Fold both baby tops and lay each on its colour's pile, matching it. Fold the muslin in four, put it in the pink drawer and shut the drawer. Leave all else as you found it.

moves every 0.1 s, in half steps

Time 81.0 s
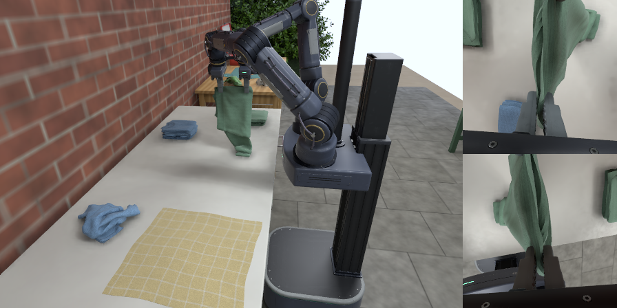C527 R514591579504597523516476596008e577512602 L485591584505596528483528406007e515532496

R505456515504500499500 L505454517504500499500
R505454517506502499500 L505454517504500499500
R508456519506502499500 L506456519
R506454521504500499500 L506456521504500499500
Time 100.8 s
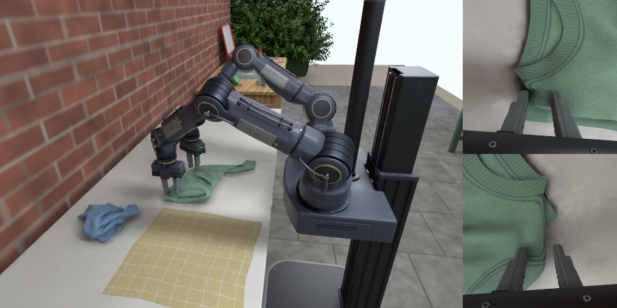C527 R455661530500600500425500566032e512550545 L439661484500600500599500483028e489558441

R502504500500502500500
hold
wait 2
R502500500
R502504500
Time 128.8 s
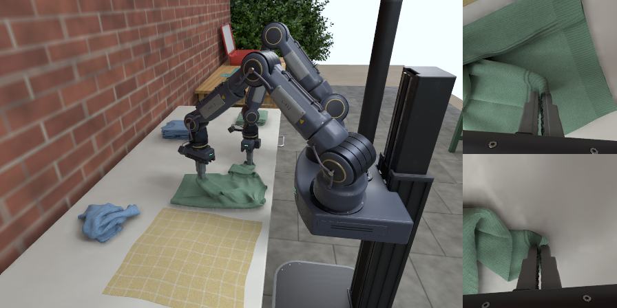C527 R516664542500600500534500594003e540530544 L466652495500600500420500559003e519544464

R502502498 L465516484500478502500
L467518486500480502500
L471520485500484500500
L475520488500486500500
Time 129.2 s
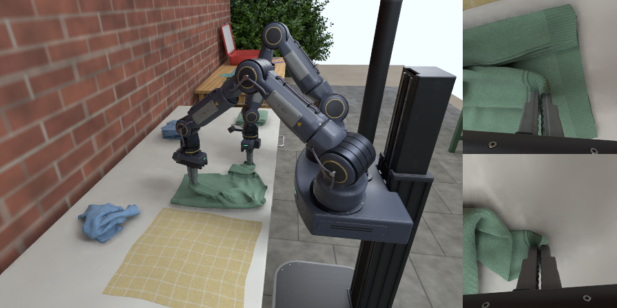C527 R515664542499600500534500594003e540530544 L459656492500600500412500547003e515549464

L484516491500488500500
L491510494500492502500
L495504495
hold
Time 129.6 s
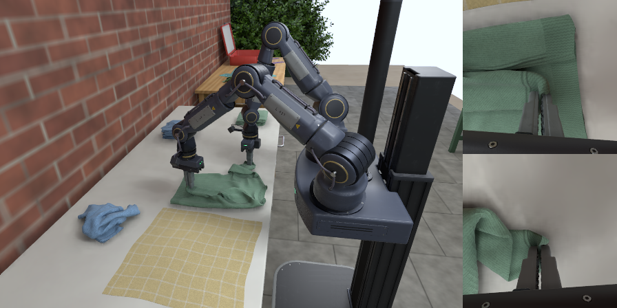C527 R515664542500600500534500594003e540530544 L456658490499600500409499542003e513552464

hold
hold
hold
L502500500
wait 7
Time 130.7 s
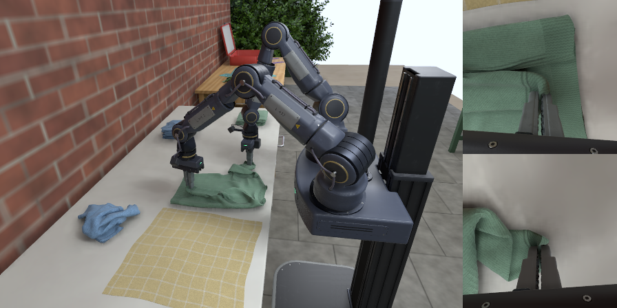C527 R515664542500600500534500594003e540530544 L456658490499600500409499542003e513552464

L502504498500500498529
L500508498
L496508501
L491506504
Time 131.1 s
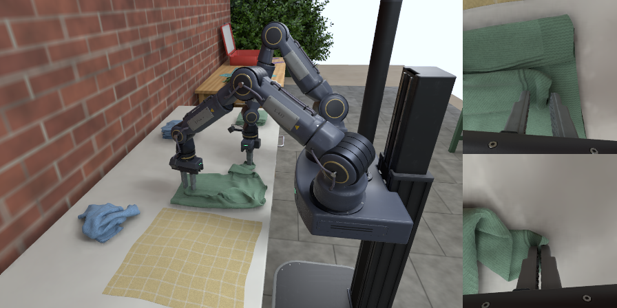C527 R515664542500600500534500594003e540530544 L455660491500600500409500542031e512554465

L487502505
L483494505
L483484507
L487474505
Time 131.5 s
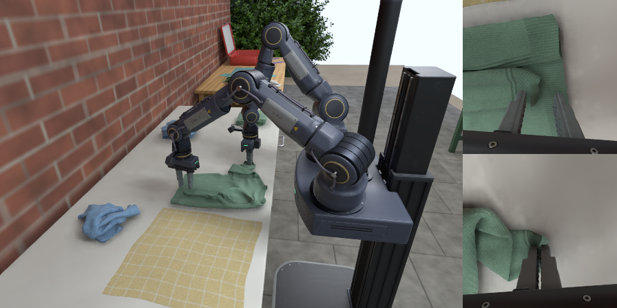C527 R515664542500600500534500594003e540530544 L452659492500600500409500542032e511556465

L493466497500508500500
L498458490502516500500
L501452484502524500500
L500452476500530500500
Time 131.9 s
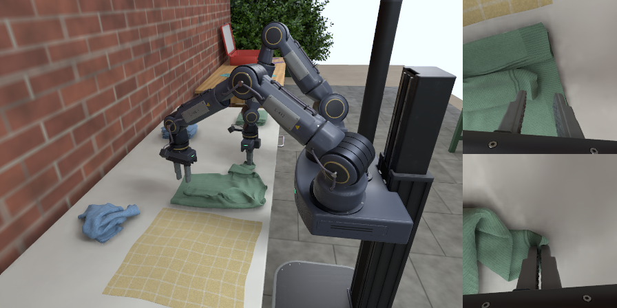C527 R515664542500600500534500594003e540530544 L450649490500600500416500554032e512552462

L500460469500534500500
L502468467500534500500
L502474465500534500500
L503476463500534500500
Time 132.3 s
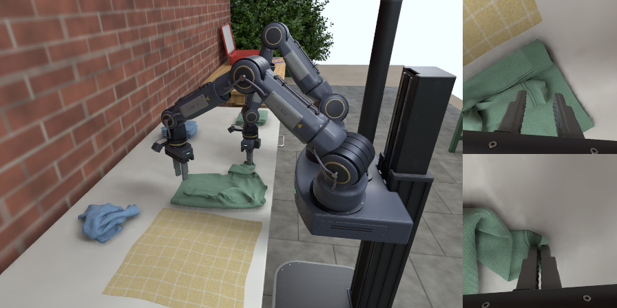C527 R515664542500600500534500594003e540530544 L450643483500600500432500573032e512545455

L503480459500534500500
L502482457500534500500
L503482453500532500500
L505484450500532500500
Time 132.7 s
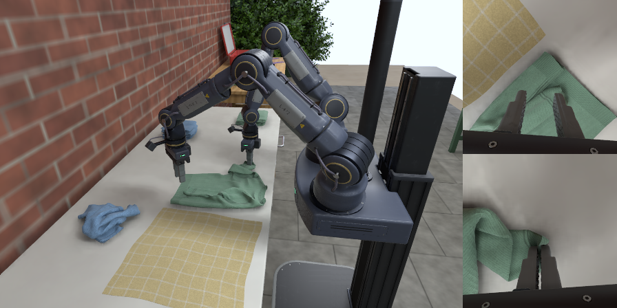C527 R515664542500600500534500594003e540530544 L451639475500600500450500586032e513540448

L507488448500534500500
L506490446500534500500
L507492448500530500500
L507494452500526500500
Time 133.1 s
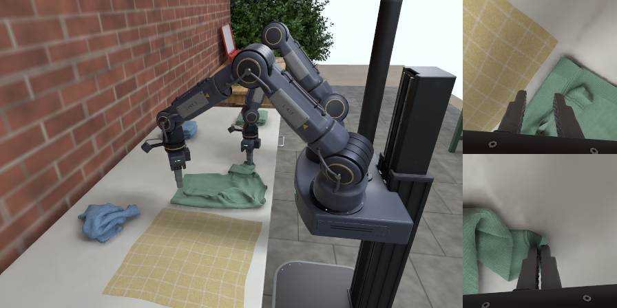C527 R515664542500600500534500594003e540530544 L452637463500600501474499597032e513536439

L505496462500520500500
L503498473500514498500
L503498485
hold
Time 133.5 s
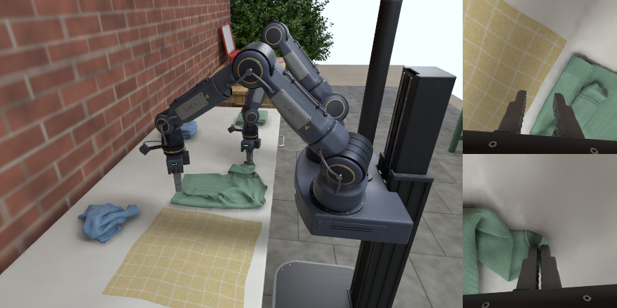C527 R515664542500600500534500594003e540530544 L453637458501600501482500598032e513535435

hold
hold
R496494503500502500500
R489482508500504498500
R482470513500506498500
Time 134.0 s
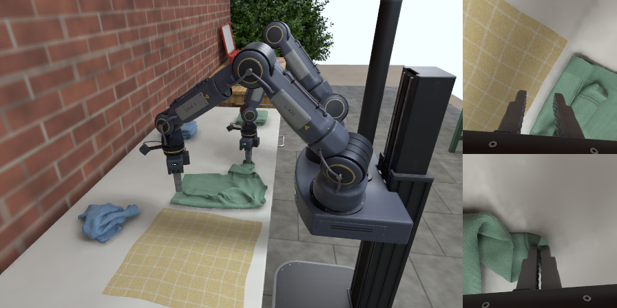C527 R514662543500600500535500594003e541530545 L453637458501600500482500598032e514535435

R477460518500506500500
R475458517500508500500
R472456515500508500500
R474458511500508500500
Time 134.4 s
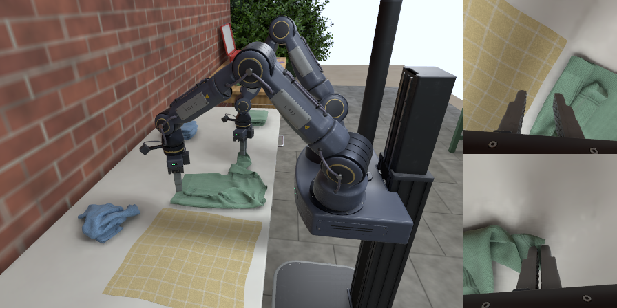C527 R508653547501600500540500591003e547526547 L453637458501600500482500598032e514535435

R473456507500510500500
R469456506500512500500
R469458506500512500500
R469458506500512500500
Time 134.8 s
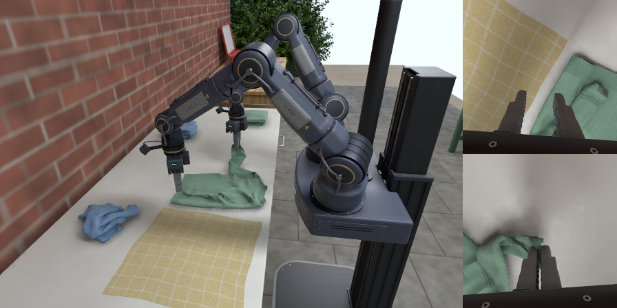C527 R502645548501600500547500588003e550524546 L453637458501600500482500598032e514535435

R469458506500510500500
R470456503500512500500
R474456503500514502500
R477452498502512502500
